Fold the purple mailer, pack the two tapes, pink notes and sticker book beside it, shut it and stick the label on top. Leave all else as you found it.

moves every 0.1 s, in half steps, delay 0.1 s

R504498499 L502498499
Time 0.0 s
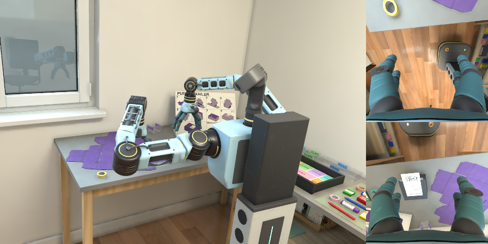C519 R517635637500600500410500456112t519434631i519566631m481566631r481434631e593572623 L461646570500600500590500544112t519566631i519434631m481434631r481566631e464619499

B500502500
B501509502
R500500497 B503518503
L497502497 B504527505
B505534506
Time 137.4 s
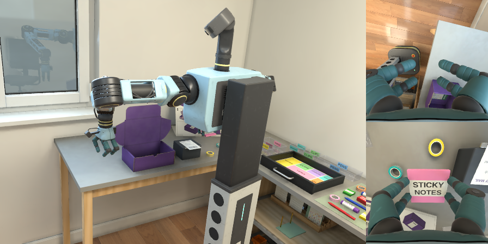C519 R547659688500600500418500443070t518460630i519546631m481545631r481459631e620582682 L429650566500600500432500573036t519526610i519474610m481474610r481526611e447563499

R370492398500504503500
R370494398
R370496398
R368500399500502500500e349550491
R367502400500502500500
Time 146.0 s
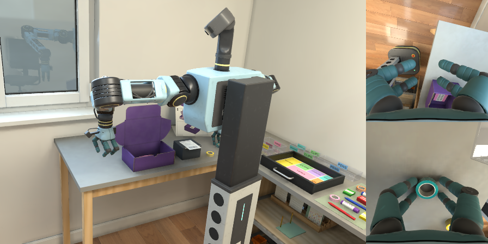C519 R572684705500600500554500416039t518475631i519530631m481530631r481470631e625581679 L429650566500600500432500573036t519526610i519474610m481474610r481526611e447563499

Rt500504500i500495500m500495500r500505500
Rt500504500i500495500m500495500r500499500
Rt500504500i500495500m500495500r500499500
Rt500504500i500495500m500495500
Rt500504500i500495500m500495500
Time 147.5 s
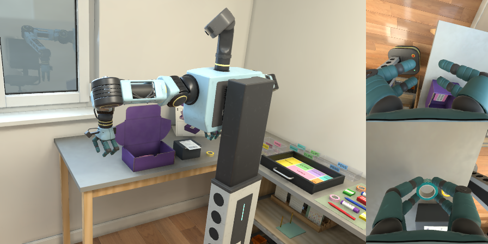C519 R551665689500600500554500416014t520486629i519517629m481520630r481479630e619581682 L429650566500600500432500573036t519526610i519474610m481474610r481526611e447563499

R373452395
R370460395
R366470396e358544527
R363480398e344544513
R363492401e337540498
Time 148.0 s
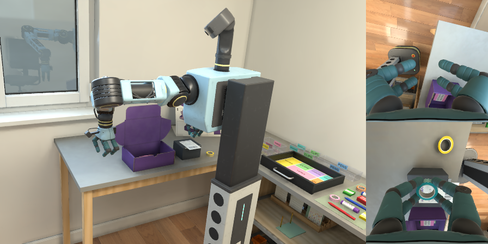C519 R527657669500600500554500416014t520486629i519516629m481520630r481479630e600588688 L429650566500600500432500573036t519526610i519474610m481474610r481526611e447563499

R359502404e337540480
R359514407500500503500e339536463
R363532414
R376552427i501486495m501481493r501518493
R407580445
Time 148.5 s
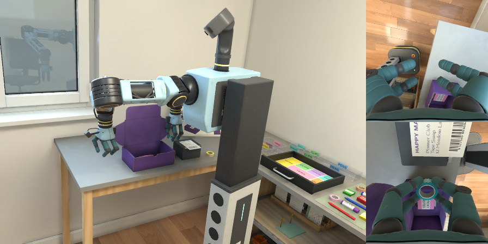C519 R498658650501600500554499416014t520486629i519516629m481520630r481479630e566596683 L429650566500600500432500573036t519526610i519474610m481474610r481526611e447563499

R446608467
R478620487
R496610498
R504582502
Ri501486495m501481493r501518493
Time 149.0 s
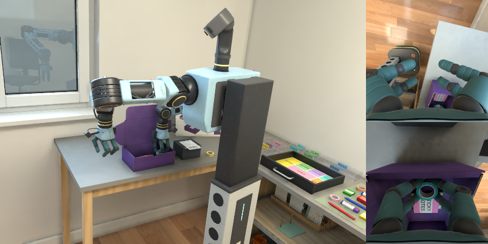C519 R485679642501600500554499416014t520486629i519517630m481520630r481479630e553606671 L429650566500600500432500573036t519526610i519474610m481474610r481526611e447563499

R504522502i501486495m501481493r501518493
Ri501486495m501481493r501518493
Ri501486495m501481493r501518493
Ri502486495m502481493r501519493
Ri502486495m502481493r502518493
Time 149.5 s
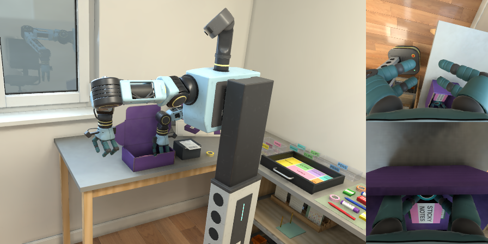C519 R485684643500600500554500416014t520486629i519517630m481521630r481479630e554607671 L429650566500600500432500573036t519526610i519474610m481474610r481526611e447563499

R503498500i502486495m502481493r502518493
R504498502i502486495m502481493r502518493
Ri502486494m502481492r502519492
Ri502486494m502481492r502519492
Ri502486495m502481493r502518493
Ri502487495m502481493r502518493
Ri502487495m502481493r502518493
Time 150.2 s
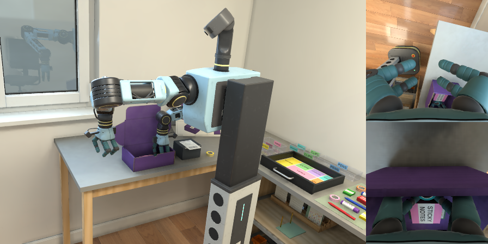C519 R485684643500600500554500416014t520486629i519516630m481521630r481479630e554607671 L429650566500600500432500573036t519526610i519474610m481474610r481526611e447563499

Ri502487495m502480493r502518493
Rt499507498i502490496m502485495r502514495
Rt500502499i501497499m501495499r501505499
Rt500499500i500501500m500501500r500499500
Rt500497500i500503500m500503500r500497500
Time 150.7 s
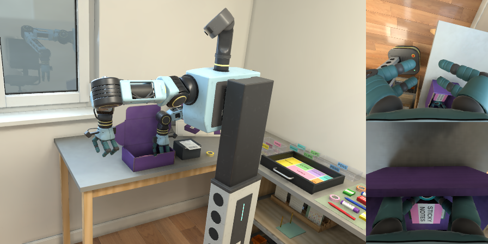C519 R485684643500600500554500416015t520486630i519517630m481521630r481479630e554607671 L429650566500600500432500573036t519526610i519474610m481474610r481526611e447563499

Rt500495500i500504500m500505500r500495500
Rt499479501i500518501m500517500r500482501
Rt499476500i500521500m500519499r500480500
Rt499484501i500515501m500511500r500488501
Rt499495500i500506500m500502500r500498500
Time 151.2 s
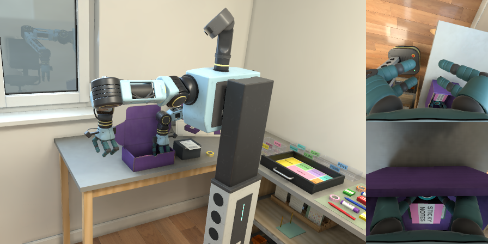C519 R485684643500600500554500416046t519468631i519531631m481534631r481465631e554607671 L429650566500600500432500573036t519526610i519474610m481474610r481526611e447563499

Rr500503500
hold
hold
R503492500
R503450500
R507404502
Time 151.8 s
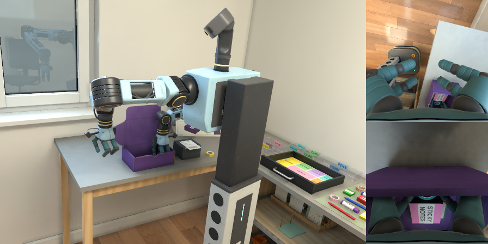C519 R486683643500600500554500416058t518463631i519537631m481537631r481463631e554606672 L429650566500600500432500573036t519526610i519474610m481474610r481526611e447563499

R522378508
R544380518
R582406536e572456557
R616432551
R641454562
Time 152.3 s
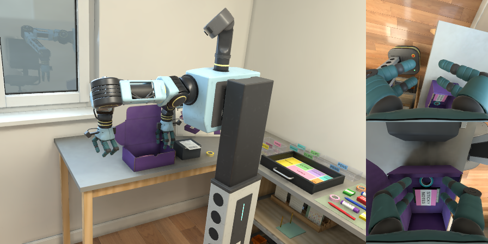C519 R491663645499600500554500416058t518463631i519537631m481537631r481463631e560600680 L429651566500600500432500573036t519526610i519474610m481474610r481526611e447563499

R650464564
R656474565
R658484564
R658498564
R656514562
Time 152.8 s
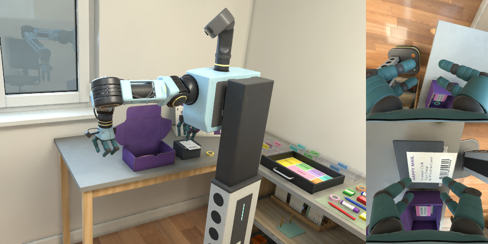C519 R520656659499600500554501416058t518463631i519537631m481537631r481463631e591591688 L429650566500600500432500573036t519526610i519474610m481474610r481526611e447563499

R651540556
R640566549
R616600536
R587618523
R554592512
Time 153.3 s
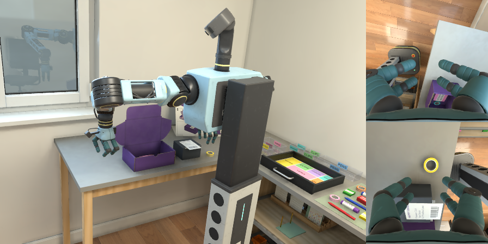C519 R549665670499600499554500416058t518463631i519537631m481537631r481463631e620582681 L429650566500600500432500573036t519526610i519474610m481474610r481526611e447563499

R529552504
hold
hold
hold
hold
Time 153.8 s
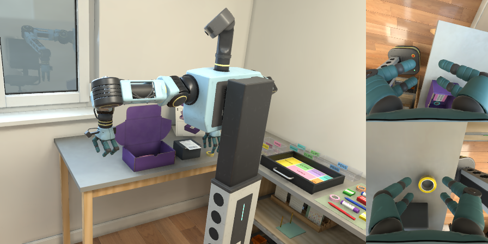C519 R556677672500600500554500416058t518463631i519537631m481537631r481463631e622584680 L429650566500600500432500573036t519526610i519474610m481474610r481526611e447563499

hold
hold
R499500498
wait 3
R499514498t500505500i500495500m500495500r500505500
R497528497
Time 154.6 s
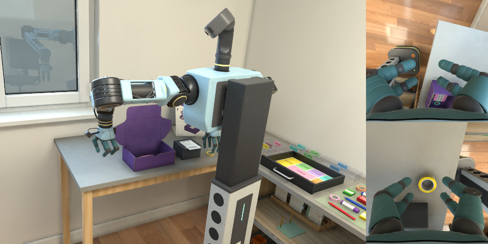C519 R556677672500600500554500416058t518463631i519537631m481537631r481463631e622584680 L429650566500600500432500573036t519526610i519474610m481474610r481526611e447563499

R496540495t500505500i500495500m500495500r500505500
R496540495t500505500i500495500m500495500r500505500
R496530495t500505500i500495500m500495500r500505500
Ri500495500m500495500r500505500
Rt500505500i500495500m500495500r500505500
